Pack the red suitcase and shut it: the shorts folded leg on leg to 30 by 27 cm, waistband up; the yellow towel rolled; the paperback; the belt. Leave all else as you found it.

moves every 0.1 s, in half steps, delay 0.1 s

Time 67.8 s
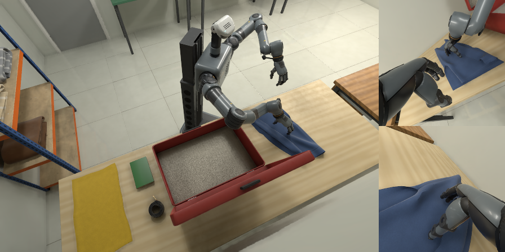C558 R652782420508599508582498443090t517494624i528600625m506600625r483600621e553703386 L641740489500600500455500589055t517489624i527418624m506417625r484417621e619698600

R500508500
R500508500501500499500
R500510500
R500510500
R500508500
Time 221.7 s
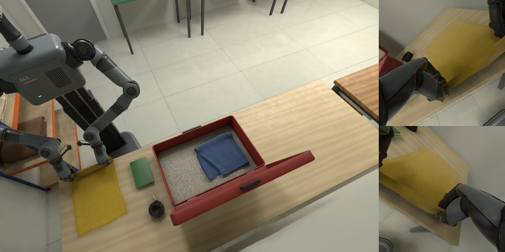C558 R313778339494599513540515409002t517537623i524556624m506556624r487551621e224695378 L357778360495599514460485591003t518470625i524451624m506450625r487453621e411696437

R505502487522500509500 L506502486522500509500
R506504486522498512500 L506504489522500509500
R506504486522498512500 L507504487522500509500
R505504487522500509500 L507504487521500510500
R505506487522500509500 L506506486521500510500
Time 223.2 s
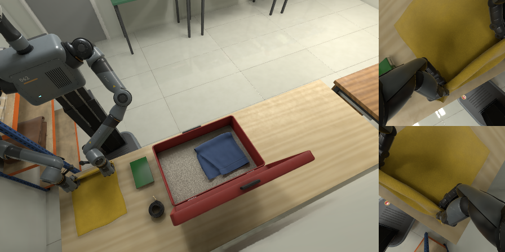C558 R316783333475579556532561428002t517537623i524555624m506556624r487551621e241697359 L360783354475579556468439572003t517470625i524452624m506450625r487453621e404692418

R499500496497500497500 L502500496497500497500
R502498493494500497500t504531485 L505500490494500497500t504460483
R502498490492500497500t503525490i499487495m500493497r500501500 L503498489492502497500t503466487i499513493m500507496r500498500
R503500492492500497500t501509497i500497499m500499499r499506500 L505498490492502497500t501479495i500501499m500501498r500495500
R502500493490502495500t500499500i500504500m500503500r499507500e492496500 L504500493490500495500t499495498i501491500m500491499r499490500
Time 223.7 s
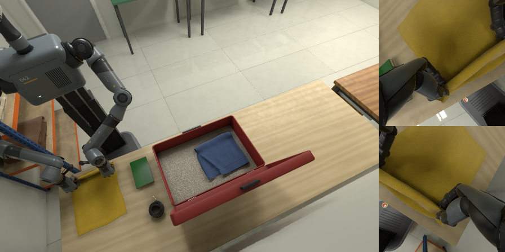C558 R316783332477582552533557425003t517536623i524556624m506556624r487551621e240697359 L360783352477582552467443575003t518469625i524450625m506449625r487452621e404692418

R503500494487502493500t500498500i500504500m500503500r499508500 L506502494486500494500t499492498i500496499m500496499r499494500
R503502494485500493500t499495500i501506500m500506500r499507500 L503502494486500494500t499499499i501492499m500492499r499491500
R503502494486500494500 L502502496486500494500t499498499i500497499m500496500r500496500
R503502494486500494500t499493500i501506500m500506500r499506500 L502502496486500494500t499505499i501492498m500491499r499492500
R503500494486500494500t500496500i500502500m500503500r500504500 L503502494486500494500t499504499i500496499m500498500r500497500
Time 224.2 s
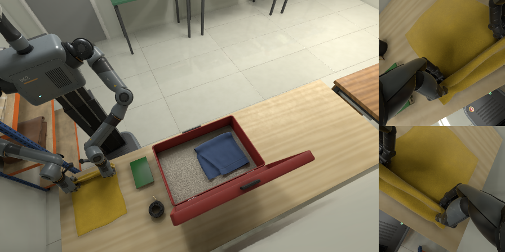C558 R317784330482589542535546419016t517531623i525563624m506563624r486562621e237697362 L362783350482589542464454581010t517465623i525438624m506439624r486440621e406693422

R503500494485500493500t500496500i500503500m500504500r500505500 L502500493485500493500t500510499i501491499m500495500r499493500
R503502494483500491500i500502500r500504500 L502500496483500494500t501506501i500497501
R503502494482500492500t500496500i500504500m500504500r500504500 L502500496483500494500t501506501i500497501m500495500r499493500e505502511
R503500497483500494500 L503500494482500492500t500504501i500498501m500495500r500495500
R503500494483500494500t500495500i500504500m500504500r500504500 L502500493482500492500t500504500i500497500m500496500r500495500
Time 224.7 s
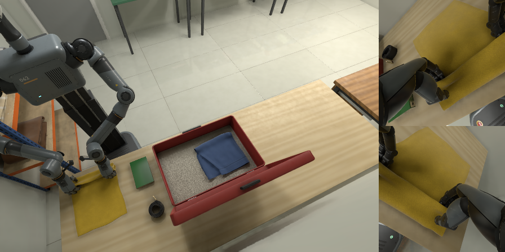C558 R318784327488595528538531413027t517525623i525568624m506569624r485569621e235697366 L362784348488595528462469587027t517475623i526431624m506432624r485431621e407694425

R503500494483500491500t500497500 L503502494485500493500t500502500i500498500r500498500
R500500494485500493500t500496500i500504500m500503500r500504500 L503502494486500494500t500503500i500497500m500497500r500497500
R502500496486500494500m500503500 L503500497487500495500t500503500
R502500496489500494500t500497500i500503500r500503500 L503500497487500495500t500503500i500497500m500497500r500497500
R503500497489500494500t500497500i500503500m500503500 L502500496489500494500t500503500
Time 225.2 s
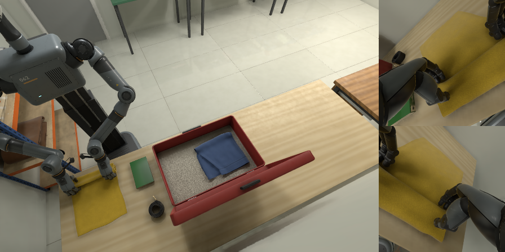C558 R319784326494599515540516410037t516520623i526573624m506573624r485574621e233699370 L363784346494599515461484590036t517480623i526427624m506427624r485426621e407696428

R502500496489502494500r500502500 L500500497489500494500t500503500i500498500m500498500r500498500
R502500496490500495500 L500500497490500495500
R500500497493500498500 L501500499493500498500
hold
hold
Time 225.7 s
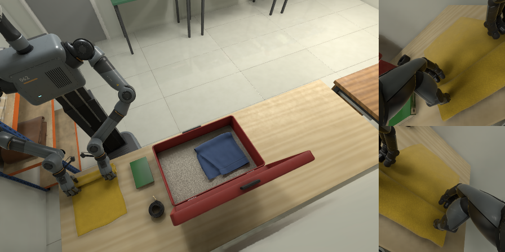C558 R319784325497600507540507409041t516518623i526576624m506576624r485576621e232700373 L364784345497600507460493591042t516483623i526425624m506424624r485424621e406697430

R501498501508500503500t500498500i500502500m500502500r500502500 L499500501508500503500t500501500i500498500m500498500r500498500
R500498503518500508500t500497500i500503500m500503500r500503500 L498498504518500508500t500502500i500497500m500497500r500497500
R498498504522500509500t500494500i501506500m500506500r499506500e508488465 L496498504522500509500t500506500i501494500m500494500r499494500e506484478
R500498506522498509500t500497500i500502500m500502500r500503500 L498498504521500508500t500503500i500498500m500498500r500498500
R498498507520498509500t500494500i500505500m500505500r499506500 L498496507518500508500t500506500i501494500m500494500r499494500
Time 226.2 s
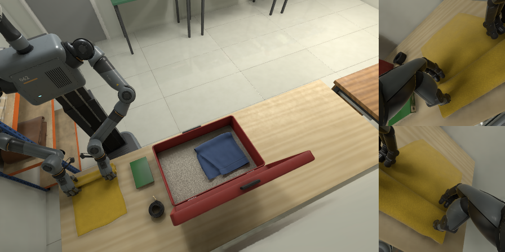C558 R319784326492598519539520410050t516514623i527580624m506580624r484580621e234698367 L363784346492598519461480590049t516486624i527420624m506420624r484420621e407695426

R495496510518500508500t501498500i500502500m500502500r500502500 L497494508518500508500t500502500i500498500m500498500r500498500
R495494513517500509500t501494500i501506500m500506500r499506500 L497496511518500508500t500506500i501494500m500494500r499494500
R495494513515500507500 L495496510515500507500
R495498510511500506500t500496500 L495496510510500505500
R497500508506500503500r500501500 L495498510
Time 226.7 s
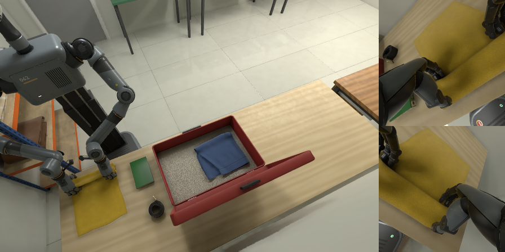C558 R318783329485593534537537415063t517507623i527586624m506586624r484587621e235696363 L362783349485593534463463585062t516493624i527414624m506414624r484414621e407693424

R497498508 L497500508503500500500
R495498510 L495500510
R494500511501500501500 L495498510501500501500
R495500510 L495500510
R495500510503500500500 L497500508501500501500
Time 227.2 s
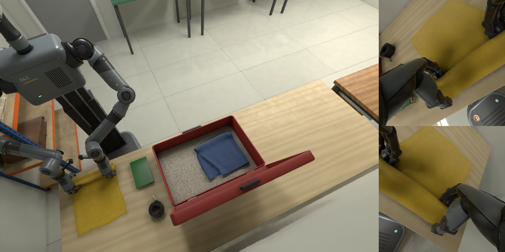C558 R317782331484592536537539416064t517506623i527587624m506587624r484587621e234696364 L361782352485592535463461585063t516493624i527414624m506413624r484413621e408693425

R495500510 L495500510
R495500510 L495498510503500500500
R495498510501500501500 L494498511
R495500510 L495500510
R497500508 L497500508501500501500
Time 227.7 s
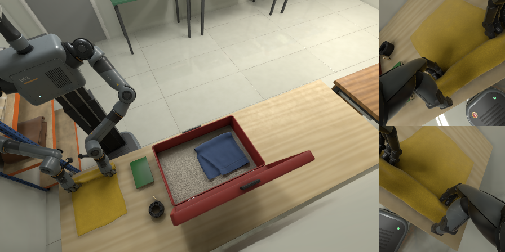C558 R316782334484592537537540416064t517506623i527587624m506587624r484587621e233696365 L360782354484592537463460584063t516493624i527413624m506413624r484413621e408694426

R497500506 L497500506
Le503496497
hold
hold
R498500504 L498500504
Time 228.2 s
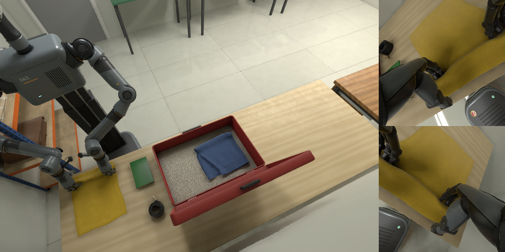C558 R315782335484591537537540416064t517506623i527587624m506587624r484587621e233696366 L359782355484591537463459584063t516493624i527413624m506413624r484413621e408693426

R497500508 L497500508499500499500
R497500511499500499500 L497500511
R497500511 L497500511499500499500
R495500510 L497500511497500500500
R495500510 L495502510
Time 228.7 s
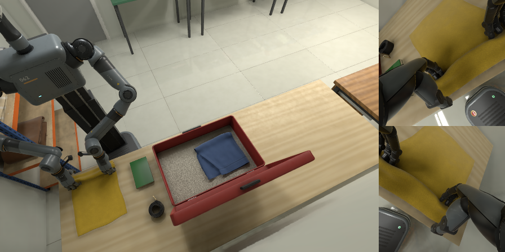C558 R314782337485592536537540416064t517506623i527587624m506587624r484587621e231696367 L358782358485592536463461584063t516493624i527413624m506413624r484413621e409694428

R495500510497500500500 L495502510
R495500510 L495500510499500499500
R497500511 L495500510
R497500511499500499500 L495500510499500499500
hold
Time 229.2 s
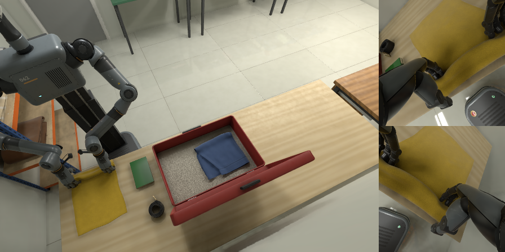C558 R313783340485592535537538415064t517506623i527587624m506587624r484587621e229696369 L357782360485593535463462585063t516493624i527413624m506413624r484413621e409695430

R499500501
hold
hold
R500502500 L500502500
R500504500 L500504500
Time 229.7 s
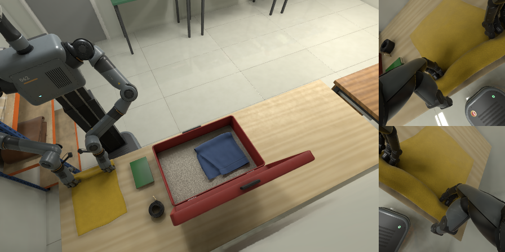C558 R313783340485593535537538415064t517506623i527587624m506587624r484587621e229695369 L357783360485593535463462585063t516493624i527413624m506413624r484413621e409695430

R500506500 L499506501
hold
R500504500 L500504500
hold
L500502503i500499501
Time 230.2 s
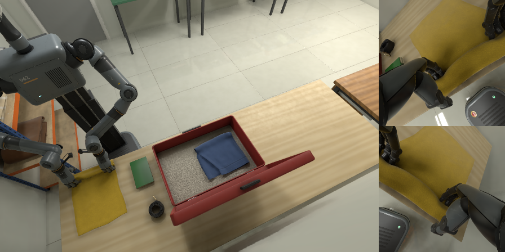C558 R313784340485593534537538415064t517506623i527586624m506587624r484587621e230696370 L357783360485593534463463585062t516493624i527414624m506414624r484413621e409695430

R500502500 Lm500498501
R500502503
R498502504i500501501m500501501 L498502504i500499500
R497502508 L497502508
R495502510 L495504513
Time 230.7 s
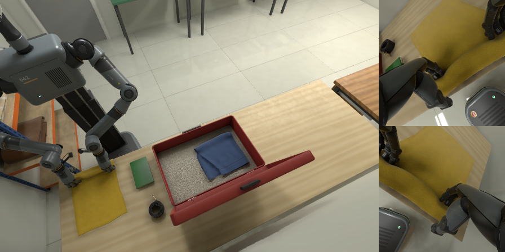C558 R313784341485593534537537415064t517506623i527587625m506587625r484587621e229696370 L357783361485593534463463585064t516493623i527412625m506412625r484413621e409695430

R493502513 L495504513
R493502513 L495502513
R494504514i500499500 L495502515
R495504513 L494504514
R494502511 L495504513i500501499m500500499
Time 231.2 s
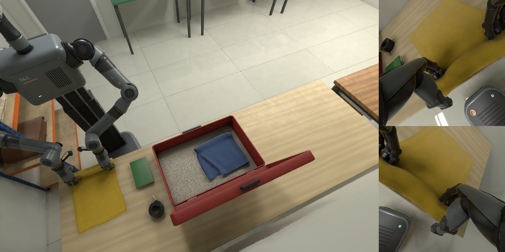C558 R312784344485593534537537415064t517506623i527587625m506587625r484587621e228696372 L355783364486593534463463585064t516493623i527412625m506412625r484413621e410696432

R494502511m500500499 L495502510
Ri500499499 L497502508
Li500501500
hold
Lm500501501
Li500501501
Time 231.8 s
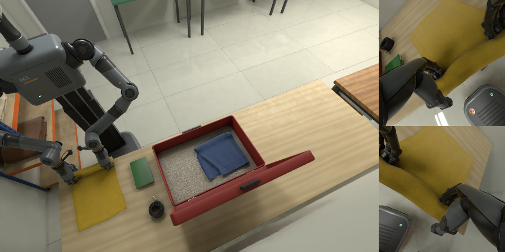C558 R311784345485593534537538415064t517506623i527586624m506587624r484587621e227695372 L355783365485593534463463585064t516493623i527413624m506413624r484413621e410696433

R500498500496500498500i500501500 L501500499496500498500
R499496499487500495500 L502498496487500495500
R499494499480502491500i500501501m500500501 L500496497480500494500m500499500
R499492501478502491500 L499494501478500491500i500499500
R498492504476500489500 L500494506476500489500
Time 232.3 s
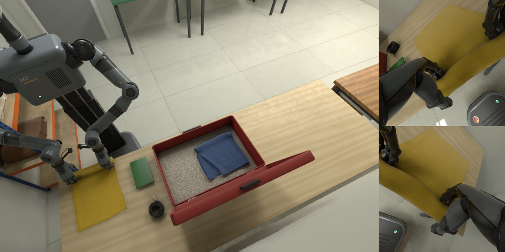C558 R311782344491597521539523411064t517506623i527587625m506587625r484587621e225695377 L355782364491597520461478589063t516493623i527414625m506413625r484413621e410697436

R498492504476500489500 L500494506476500489500
R498494504478500491500 L497494506478500491500
R498494504478500491500 L497494506478500491500
R497496506476500489500 L498496507476500489500e497506517
R496500507475500488500 L497500508476500489500
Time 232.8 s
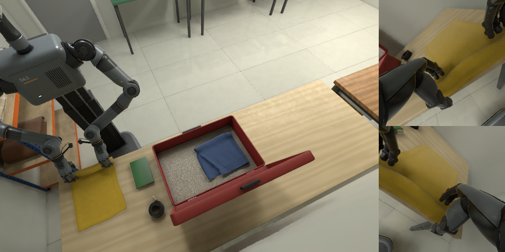C558 R311781345499600501540502408064t517506623i527587625m506587625r484587621e221695387 L355781365499600501460499592064t516493623i527413625m506413625r484413621e409699443

R495504510475500488500e493502537 L494504511476500489500
R495504510473500487500e495502535 L495506513473500489500
R495504510473500487500e498502532 L495504513473500489500
R495504510473500489500e501502527 L495504513475500488500
R494504511473500489500 L494506511475500488500
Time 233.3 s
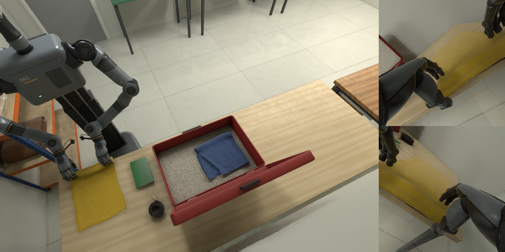C558 R310782347509597477539476411064t517506623i527587625m506587625r484587621e220696396 L354781367510597477461525589064t516493623i527413625m506413625r484413621e406702447

R497504511475500488500 L494506511473500489500
R495506510473500487500 L495508510473500489500
R495510510471500486500 L495512510472500488500
R495512510469500488500t500502500i500501499r500499500 L495512510471500486500m500501500
R497514508469500485500t500501500i500499499 L495514510468500486500e468516492
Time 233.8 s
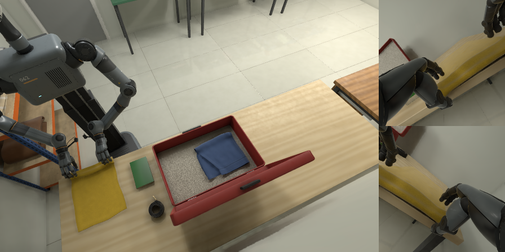C558 R309784349521584451534446423064t517507623i527587625m506587625r484587621e222698397 L353783369521584451466554577063t516493623i527413625m506413625r484413621e400707449

R496514507469500485500t500502501i500501500m500499500 L495514510468500486500t501498500r500501500
R495516510471500486500t500501500i500499500 L497514508469500485500t501499500i500501500
R498514507472500488500t500502500i500498500r500497500 L497514508472500488500i500499500r500503500
R498512504473500489500t500510499i499493500m500498499 L498512504475500491500t500491500i500504500m500503500
R499512501478500491500t500501500i500498500m500498500r500498500 L500512503478500491500t500497500i500501500m500502500
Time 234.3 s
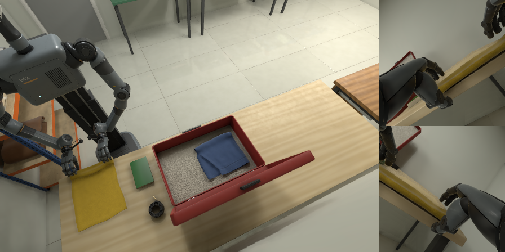C558 R308786350529567432527426438058t517511624i527585624m506586625r484584621e231704396 L353786370529567432473574561060t517491624i527414625m506414625r484416621e389711447

R500512500480500491500t500502500i500498500r500497500 L499512501480498491500t500497500i500504500m500505500r500503500
R500510500485500493500t500512499i499492500m500495500 L500508500485498493500t500497500i500502500m500502500
Rt500501500i500498500m500498500 L500504500t501485498i499508499m500504499
Rt500504500i500497500m500497500 Lt499500500i500502500m500501500
Rt500494500i500502500m500499500 Lt500504500
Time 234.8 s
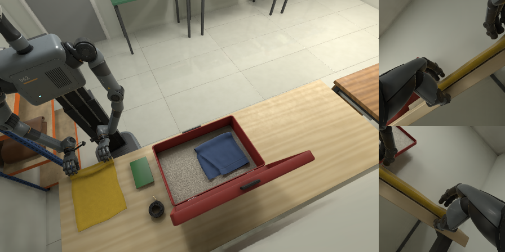C558 R308788350533558425523418447047t517517623i527579625m506582625r484582621e238708396 L352788370533557425477582552045t517482623i527420625m506419625r484418621e381713446

Li500498500
Rt500499500i500499500r500497500 Lt500501500i500502500m500503500r500503500
Rt500506500i500496500m500498500
R501500499t500502500i500498500r500498500 L500500497t500495500i500505500m500505500r500505500
Rt500502500i500497500m500495500r500496500 Lt500492499m500502499r500504500
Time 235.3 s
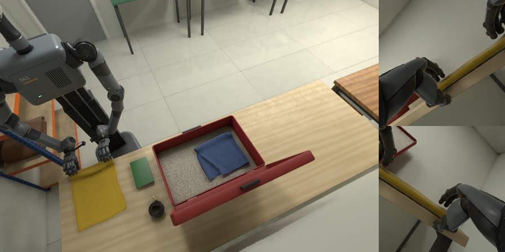C558 R309788350533558425523418447044t517517623i526577625m506579625r485579621e238708396 L353788370533558425477582553044t517484623i526423625m506423625r485422621e381713446

R503498497t500503500i500495500m500495500r500495500 L501498499t500498500i500502500m500502500r500502500
Rm500495500r500495500 L501498499t500497500i500504500m500504500r500504500
Rt500504500i500495500m500495500r500495500 Lt500494500i500505499m500503500r501506500
R500498500t500503500m500495500r500496500 L500498500500502500500t500500501i500502500r500501500
Rm500499500 L500498500t500499500i500501500r500503500
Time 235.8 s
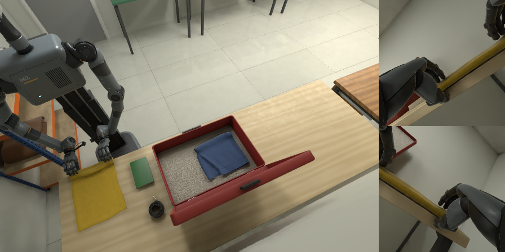C558 R309788350533558425523418447034t517521623i526571625m506572625r485572621e237708396 L353787370532558425477582553034t517478623i526428624m506426624r485428621e382713446

Rt501513498i499492499m500496499 Lt501488497i499508499m500505499
Rt500501500i500499500m500499500 Lt500498500i500502500m500502500r500502500
Rt500509498i500494499m500495499r500497500 Lt500495499i500503499
Rt499497501i500501500m500499500 Lt501488497i499507498m500504499r500505500
Rt500502500i500498500r501494500 Lt502475492i499514496m500508498
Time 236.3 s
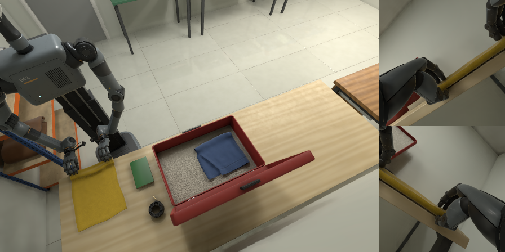C558 R309787350533558425523418447022t517528623i525566624m506568624r486568621e237708396 L353787370532558425477582553016t518466621i525436623m506431624r485432621e382713446

R500498500t501507498i500495499m500498499r501494500 L500498500t503473490i499515496m500509498r500505500
Rt501512497i499493498m500497499 Lt502485495i499510498r500504500
Rt502518494i499490497m500494498r500497500 Lm500505500r500504500
R500498500497500500500t501516495i499492498m500495499r500498500 Lt501491497i499508498r500504500
Rt501513496i499493498m500496499r500498500 L500498500t501489496i499509497m500505499r500504500
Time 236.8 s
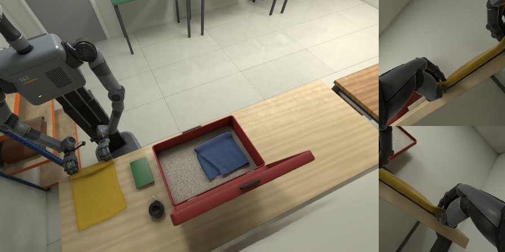C558 R309787350533557425523418448005t518540620i525560623m506563623r486562621e237708396 L353787370532558425477582553005t518460620i525439623m506437623r486438621e382713446

R500498500500500500500t501512496i499491498m500496500r500498500 Lt501492497i499508498m500504499r500504500
Rt502514495i499490497m500495499r500497500 L500498500t501495499i500506499m500502500
Rt501512495r500497500 Lt500499500i500504500m500501500r500502500
Rt501508497i499493498m500496499r500497500 Lt500500501i500502500m500501500r500502500
Rt500506499i499494499m500497500 Lt500498500i500503500
Rr500498500 Lt501496499i500504499m500502500
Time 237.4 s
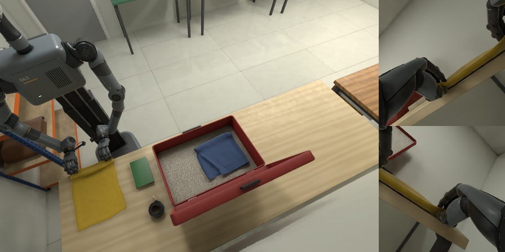C558 R309787350533557425523418448004t518539622i525559624m506562624r487557621e237708396 L353786370532558425477582553006t517463622i525441624m506438624r486442621e382713446

Rt501510497i499491498m500495499 Lt501493498i500505499m500503500r500502500
R500498500t502518492i499486495m500492497r500498500 Lt502484494i499510496m500505498
Rt502521490i499484494m500491497r500498500 Lt503478491i499513495m500507498
Rt503525488i499483493m500491497r500498500 L500498500t504474488i499516494m500508497
Rt503525488i499482493 Lt504474487i499516493m500508497r500501500
Rt503526487m500490496r500498500 Lt504474487i499517493m500508497r500502500
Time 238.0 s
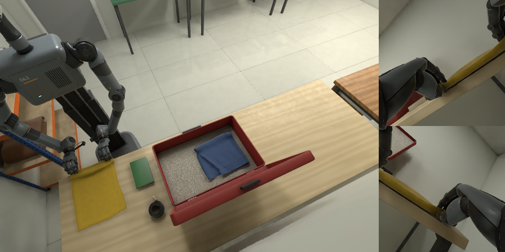C558 R309787350533557425523418448002t518540622i524558625m506560624r487554621e237708396 L353786370532558425477582553001t517460622i524442624m506441624r487445621e383713446

Ri498481492 Lt504474487m500509497
Rt503526487m500490496r500498500
Rm500490496 Lt504473487i499517493r500501500
Rt503527487 Li499518493m500509496r500501500
Ri498480492
Rr500499499 Lt504473486m500510496r500501500
Rm500489495 Lt504472486r500501500
Rt503528486i498480491r500498500 Li499518492
Lr500501500
Rm500489495
R500496497504500502500 L501498499504500502500
R502494496510500505500 L502496496511500503500
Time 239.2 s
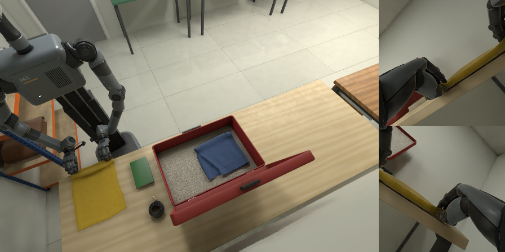C558 R309786349532558425523419447001t518541622i524558625m506559625r487552622e236707396 L353786370532558425477581554001t516460622i524443624m506441624r487447621e384713446

R503490494515500507500 L504492493517498506500
R504488493520500509500 L505488490520498509500
R503486492522500509500 L503488492522500509500
R503486492522500509500 L503488492522500509500
R505486490522500509500 L505488490521500508500e537484498
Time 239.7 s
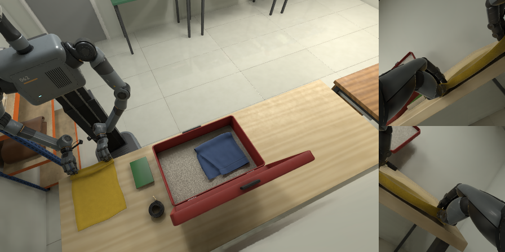C558 R309784348527573437529432433001t518541622i524557625m506559625r487551621e228702396 L353784368528573438471568567000t516460622i524443624m506442624r487447621e393710448

R505488490522500509500 L505488490520500509500
R505490490522500509500 L505488490521500510500
R503488489521500510500 L506490489522500509500
R505490490521500510500 L506490489522500509500
R505490490522500509500 L505490490522500509500i499518493
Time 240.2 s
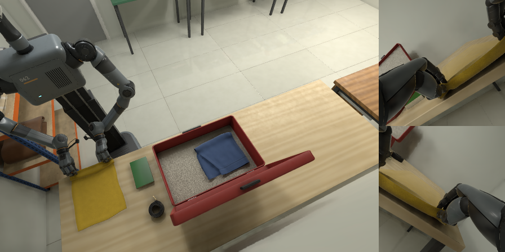C558 R311781345519588456535452420001t517540622i524557625m506559624r487551621e223698396 L355781366520588456465548580000t516460622i524444624m506442624r487447621e401706448

R505490490522500509500 L506490489522500509500m500509496
R505490487521500510500 L506490486521500510500t505471486r500501500
R506490486521500510500 L506490486521500510500m500509496e519486491
R506490486522500509500 L506490486522500509500i499517492m500509496
R507492487522500509500 L506492486522500509500t505470485i499518492m500510496r500501500
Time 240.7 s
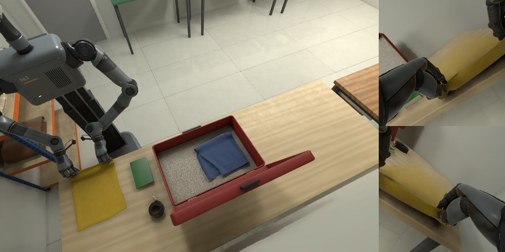C558 R312779343511596475538473412001t517540622i524556625m506558624r487551621e221696397 L356779363511596475461527588000t516460623i524445624m506443624r487448621e406703446

R506494486522500509500 L506492486522500509500
R505494487522500512500 L506494486522500509500
R505494487522500512500 L506494486522500509500
R507498487522500509500 L507496485521500510500
R507500487522500509500 L507498485521500510500t506469485
